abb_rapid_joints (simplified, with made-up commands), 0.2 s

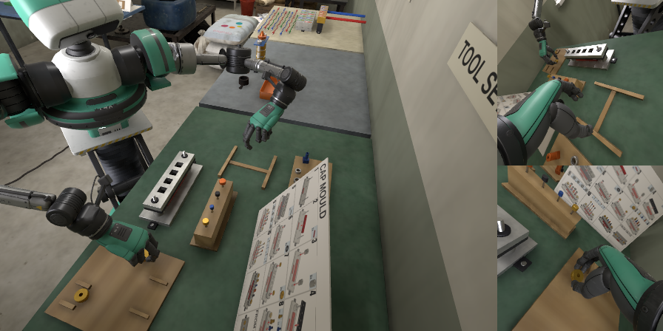R joints 110 46 -115 101 87 -36 13, 547 -92 44, 0 1 -100, 70 71 1, 22, tips 16 29 124, 24 65 125, 6 66 125, -10 40 58, -21 40 53. L joints 60 77 -40 92 118 -94 -74, 436 366 135, -1 0 -100, 0 100 0, 63, tips 15 -8 125, 23 -85 126, 6 -86 126, -10 -40 66, -21 -39 59. Torso joints 233. Base. Camera 968 -104 702, -56 46 -70, 60 80 4
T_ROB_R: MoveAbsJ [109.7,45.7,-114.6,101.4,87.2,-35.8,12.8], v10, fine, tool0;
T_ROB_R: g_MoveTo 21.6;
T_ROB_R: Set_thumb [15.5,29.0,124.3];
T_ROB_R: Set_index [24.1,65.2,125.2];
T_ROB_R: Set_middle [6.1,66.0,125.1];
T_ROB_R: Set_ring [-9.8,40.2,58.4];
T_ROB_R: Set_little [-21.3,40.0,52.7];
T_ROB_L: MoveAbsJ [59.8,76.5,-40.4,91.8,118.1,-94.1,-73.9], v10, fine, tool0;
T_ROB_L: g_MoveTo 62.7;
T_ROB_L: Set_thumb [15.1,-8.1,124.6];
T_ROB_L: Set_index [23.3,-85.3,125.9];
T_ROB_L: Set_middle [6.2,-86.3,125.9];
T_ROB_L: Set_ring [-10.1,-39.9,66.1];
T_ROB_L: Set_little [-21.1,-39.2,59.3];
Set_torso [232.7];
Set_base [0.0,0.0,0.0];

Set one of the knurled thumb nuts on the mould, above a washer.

T_ROB_R: MoveAbsJ [111.9,44.8,-111.5,104.4,90.8,-39.5,10.0], v300, fine, tool0;
T_ROB_R: g_MoveTo 7.1;
T_ROB_R: Set_thumb [16.6,51.0,117.3];
T_ROB_R: Set_index [22.3,54.5,122.1];
T_ROB_R: Set_middle [5.7,55.3,121.2];
T_ROB_R: Set_ring [-9.9,41.1,56.8];
T_ROB_R: Set_little [-21.1,40.7,52.0];
T_ROB_L: MoveAbsJ [59.8,76.6,-40.4,91.8,118.1,-94.1,-74.0], v10, fine, tool0;
T_ROB_L: g_MoveTo 62.6;
T_ROB_L: Set_thumb [15.0,-8.3,124.6];
T_ROB_L: Set_index [24.2,-86.0,125.9];
T_ROB_L: Set_middle [6.1,-86.1,125.9];
T_ROB_L: Set_ring [-10.2,-40.1,65.4];
T_ROB_L: Set_little [-20.7,-39.2,59.4];
Set_base [0.0,-0.1,0.0];
